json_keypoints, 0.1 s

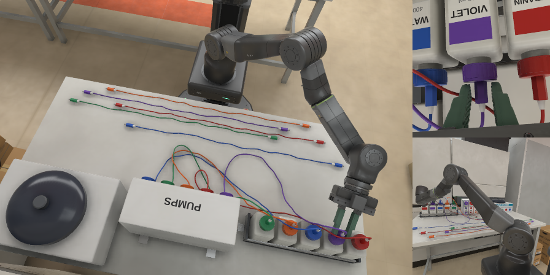R 748 456 157, 87 -13 -47, 15 99 0, 24. Base. Camera 967 61 972, -46 -4 -89, -20 98 6
{"arm": {"points": [643.4, 471.1, 213.8, 745.0, 433.8, 157.5, 751.4, 477.3, 157.4]}, "base": [0.0, 0.0, 0.000]}

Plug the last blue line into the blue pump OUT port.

{"arm": {"points": [639.6, 472.2, 216.3, 741.3, 434.8, 160.1, 747.6, 478.3, 159.9]}, "base": [0.2, 0.0, 0.000]}
